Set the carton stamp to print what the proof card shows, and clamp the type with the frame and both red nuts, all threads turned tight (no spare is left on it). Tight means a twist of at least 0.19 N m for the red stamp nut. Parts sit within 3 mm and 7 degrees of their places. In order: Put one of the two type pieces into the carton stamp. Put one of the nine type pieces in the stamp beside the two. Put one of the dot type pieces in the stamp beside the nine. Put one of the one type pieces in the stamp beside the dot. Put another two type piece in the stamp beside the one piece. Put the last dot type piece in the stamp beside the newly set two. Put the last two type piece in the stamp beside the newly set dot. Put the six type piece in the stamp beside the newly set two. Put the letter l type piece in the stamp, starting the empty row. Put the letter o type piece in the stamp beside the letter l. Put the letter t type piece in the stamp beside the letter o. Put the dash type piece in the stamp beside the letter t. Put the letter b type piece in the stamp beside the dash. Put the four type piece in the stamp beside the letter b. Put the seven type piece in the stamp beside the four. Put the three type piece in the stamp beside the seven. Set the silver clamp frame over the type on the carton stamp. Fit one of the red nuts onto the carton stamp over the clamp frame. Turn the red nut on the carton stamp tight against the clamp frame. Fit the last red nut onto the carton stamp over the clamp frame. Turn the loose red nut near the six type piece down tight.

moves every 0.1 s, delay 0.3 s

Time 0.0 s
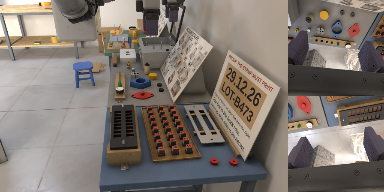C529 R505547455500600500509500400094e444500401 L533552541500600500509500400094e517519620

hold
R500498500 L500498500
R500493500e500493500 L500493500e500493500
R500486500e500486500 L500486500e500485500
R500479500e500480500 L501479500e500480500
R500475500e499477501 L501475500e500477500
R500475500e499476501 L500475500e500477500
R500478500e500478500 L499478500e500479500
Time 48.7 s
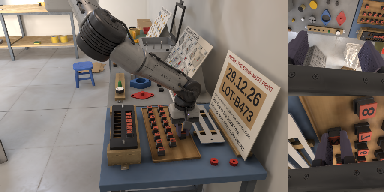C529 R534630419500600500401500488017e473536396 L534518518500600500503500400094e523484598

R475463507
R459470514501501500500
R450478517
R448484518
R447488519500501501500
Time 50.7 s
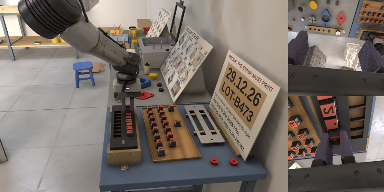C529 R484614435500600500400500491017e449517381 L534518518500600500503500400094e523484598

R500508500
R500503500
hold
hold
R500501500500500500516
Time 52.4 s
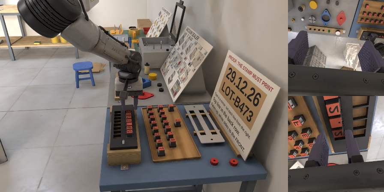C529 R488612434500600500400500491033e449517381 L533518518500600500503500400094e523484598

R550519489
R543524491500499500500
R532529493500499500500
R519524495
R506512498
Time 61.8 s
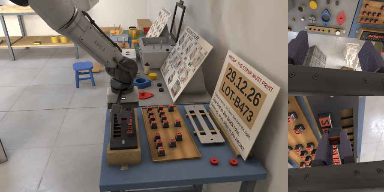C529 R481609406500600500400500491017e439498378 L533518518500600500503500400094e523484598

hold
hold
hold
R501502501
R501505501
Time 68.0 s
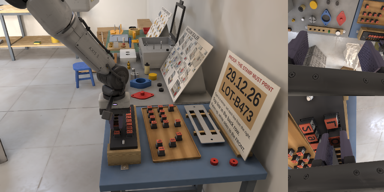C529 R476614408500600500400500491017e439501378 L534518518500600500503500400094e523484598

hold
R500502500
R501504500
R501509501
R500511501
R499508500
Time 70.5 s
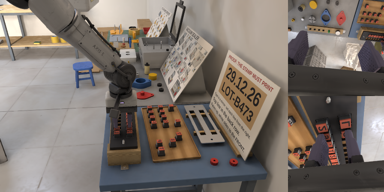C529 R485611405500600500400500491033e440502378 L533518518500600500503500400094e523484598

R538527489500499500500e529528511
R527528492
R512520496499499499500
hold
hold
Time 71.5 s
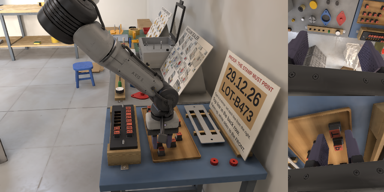C529 R514625397500600500401500488033e457521384 L534518518500600500503500400094e523484598

R500517501
R500514501
hold
hold
hold
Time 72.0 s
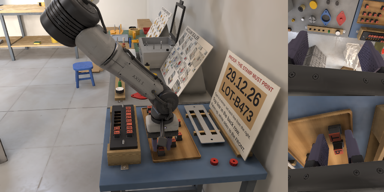C529 R514629397500600500401500488033e458524385 L534518518500600500503500400094e523484598

R500500500500500500467
hold
hold
hold
hold
hold
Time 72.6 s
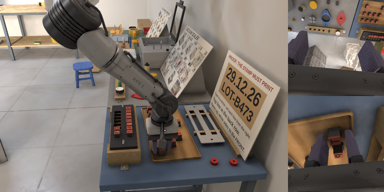C529 R514631397500600500401500488033e459525386 L534518518500600500503500400094e523484598

hold
hold
R500497500
R500482500
R498467501
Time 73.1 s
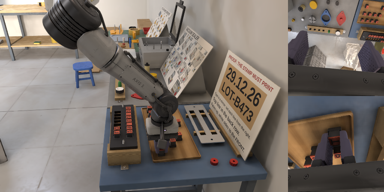C529 R514631397500600500401500488017e459525386 L534518518500600500503500400094e523484598

R488463505
R477467510500501500500
R467474515
R461481517500501501500
R458486518
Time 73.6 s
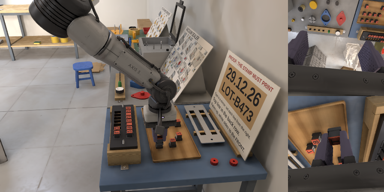C529 R510618399501600500401500488017e454517382 L534518518500600500503500400094e523484598

R457490519501501500500
R458493519501501500500
R459497518
R466501515500501500500
R474505511
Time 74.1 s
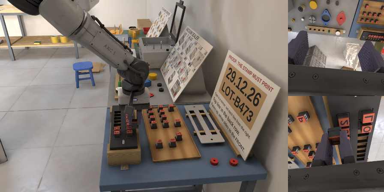C529 R489609408500600500401500490017e443504379 L534518518500600500503500400094e523484598

R486512506
R495517501
R501512499
R501505499
hold
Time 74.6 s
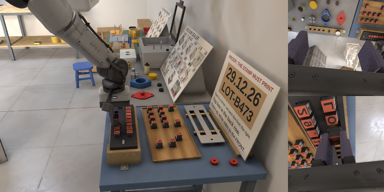C529 R476612414500600500400500491017e439501378 L534518518500600500503500400094e523484598

hold
R500501500
R501504500
R501508500
R500511500
R500508500
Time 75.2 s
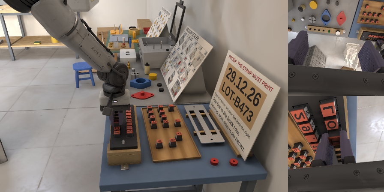C529 R476615413500600500400500491017e440503378 L534518518500600500503500400094e523484598

R500503500
hold
hold
R500501500500500500516
hold
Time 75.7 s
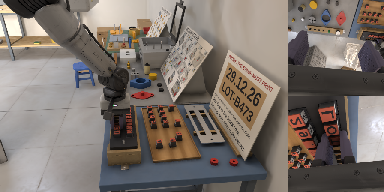C529 R476618413500600500400500491017e442506379 L534518518500600500503500400094e523484598

hold
hold
hold
hold
R500497500
R500487500
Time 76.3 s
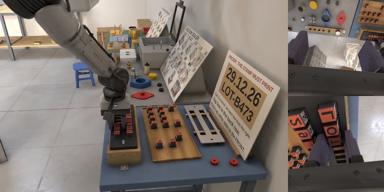C529 R476618413500600500400500491033e442506379 L534518518500600500503500400094e523484598

R503478502
R515482514
R529491529
R538498539
R539501540500499500500
R539503539e533534512
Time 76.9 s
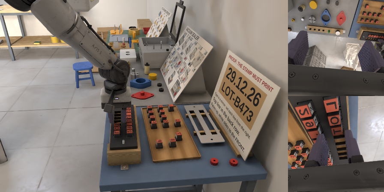C529 R478612415500600500400500491033e441503378 L533518518500600500503500400094e523484598

R539504539e537532515
R540505539500499500500
R539507539
R538509539
R538511539
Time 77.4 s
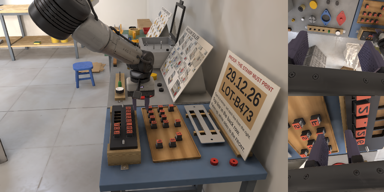C529 R499612436500600500401500490033e456520383 L533518518500600500503500400094e523484598

R538514538500499500500
R536517536
R529521529
R521522522e520517525
R511515511500499499500
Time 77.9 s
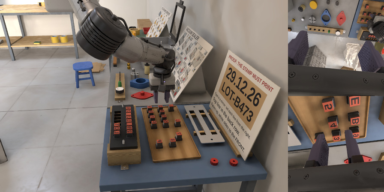C529 R519617456500600500401500489033e475536397 L534518518500600500503500400094e523484598

R504505503
hold
hold
R500510500
R500518500
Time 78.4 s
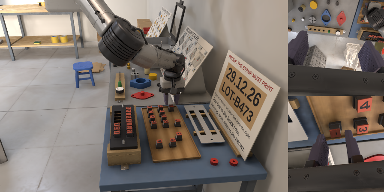C529 R529626466500600500401500487033e484544407 L534518518500600500503500400094e523484598

R499514501
hold
hold
R500500499
R500500499500500500467
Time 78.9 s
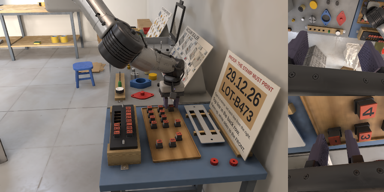C529 R528630466500600500401500487033e483546409 L533518518500600500503500400094e523484598

hold
hold
hold
hold
hold
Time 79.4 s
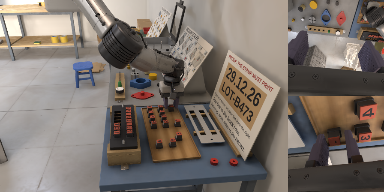C529 R528630466500600500401500487028e483546409 L534518518500600500503500400094e523484598

R500497500
R500483500
R498468498
R488464489
R475470477500501501500
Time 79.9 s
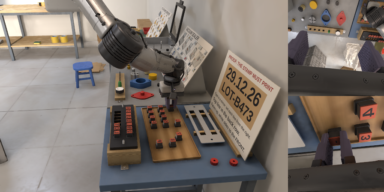C529 R528630466500600500401500487017e483546409 L534518518500600500503500400094e523484598

R464478469e472473468
R461483466e469471469
R462487466500501500500
R462490466
R460493466
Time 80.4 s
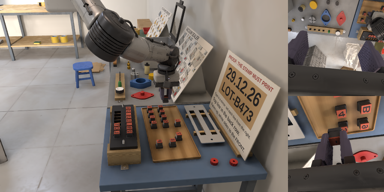C529 R519615458500600500401500488017e476536397 L534518518500600500503500400094e523484598

R460494465
R461495465500501500500
R460496464
R460498465
R461499466
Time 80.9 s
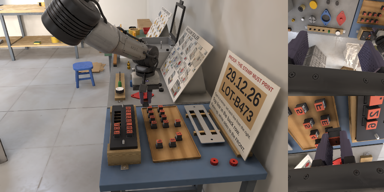C529 R499610440500600500401500489017e457520384 L534518518500600500503500400094e523484598

R468502471500501501500
R475505478
R487512488
R495517495
R500513499
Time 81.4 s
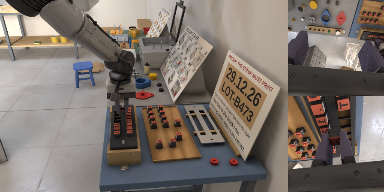C529 R479609422500600500400500491017e442504379 L533518518500600500503500400094e523484598

hold
hold
hold
R501501500
R502503500
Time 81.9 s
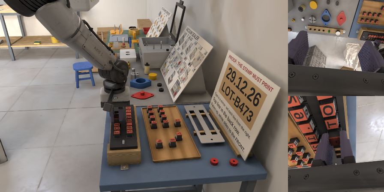C529 R475614419499600500400499491017e442505379 L534518518500600500503500400094e523484598

R501508500
R500511500
R500509500
R500503501500500499500
hold
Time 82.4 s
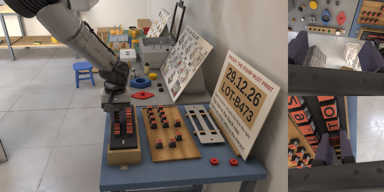C529 R476616418499600500400499491017e442506379 L534518518500600500503500400094e523484598

hold
hold
hold
R500500500500500500516
hold
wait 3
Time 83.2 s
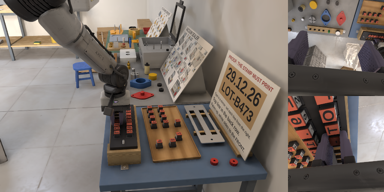C529 R476618418500600500400500491017e443508379 L534518518500600500503500400094e523484598

hold
hold
hold
R500494500
R500482500
R507479508
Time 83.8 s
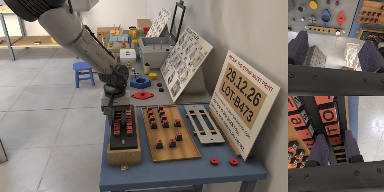C529 R476618418500600500400500491033e443508379 L534518518500600500503500400094e523484598

R520486522
R531496535500499500500
R535503541
R534507540500499501500e532535511
R534510539
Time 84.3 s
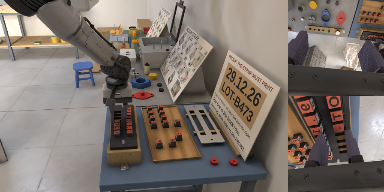C529 R479611422500600500400500491033e443506379 L533518518500600500503500400094e523484598

R534514538500499500500
R532519537
R527524531500499500500
R520526523
R512521514500499499500
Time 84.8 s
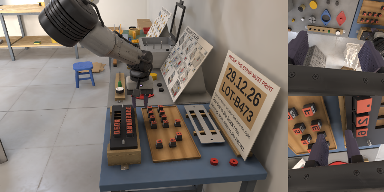C529 R497615443500600500401500489033e459525386 L534518518500600500503500400094e523484598

R504510505
hold
hold
R500500500
R500506501
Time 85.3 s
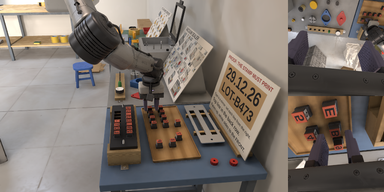C529 R506625454500600500401500488033e469537394 L534518518500600500503500400094e523484598

R500515500
R500516500500499500500
hold
R500502500
hold
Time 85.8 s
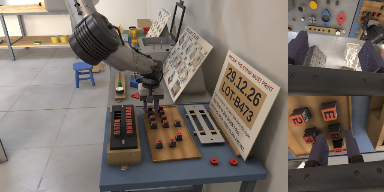C529 R506628454500600500401500488033e469539395 L534518518500600500503500400094e523484598

R500500500
R500500500500500500467
hold
hold
hold
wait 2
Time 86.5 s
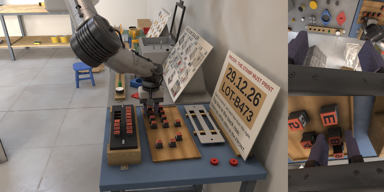C529 R506631454500600500401500487033e469540396 L534518518500600500503500400094e523484598

hold
hold
R500490500e502493497
R500474500e501484492
R496463495
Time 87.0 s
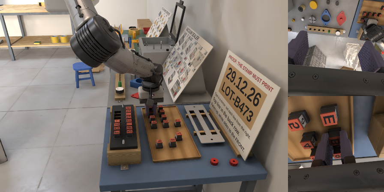C529 R506631454500600500401500487017e469540396 L534518518500600500503500400094e523484598

R486463486500501500500
R475469477
R468477471500501501500
R466483468500501501500
R465487467
